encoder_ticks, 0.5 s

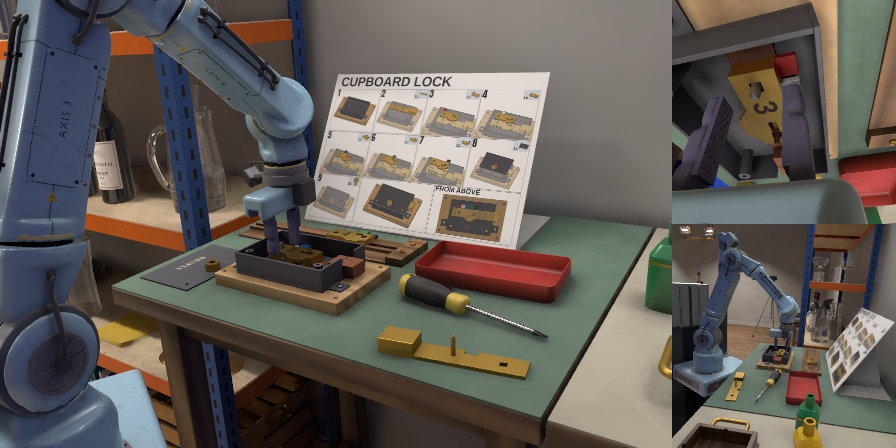R joints -30 15 -8 117 -12 55 67, 436 160 57, 1 0 -100, 88 48 1, 39. Torso joints 385. Base. Camera 124 -684 375, 40 86 -32, 90 -44 -7
1710,2219,1960,3383,1910,2677,2813,39,385,0,0,2048

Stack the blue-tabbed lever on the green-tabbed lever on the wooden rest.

1707,2224,1958,3388,1907,2671,2820,0,385,0,0,2048
